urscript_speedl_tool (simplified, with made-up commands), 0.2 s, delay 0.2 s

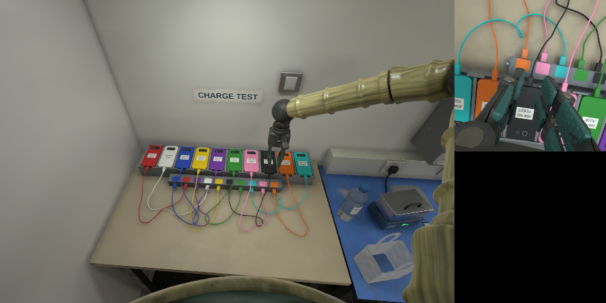R 202 688 644, -2 99 -12, -98 1 19, 26. Base. Camera 1675, 0 70 71, 100 0 0

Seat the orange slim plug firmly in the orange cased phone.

speedl(in_tool([0.009, 0.067, -0.012, 0.00, 0.00, 0.00]), a=5)
rq_move(196)
set_base([0.000, 0.000, 0.00])
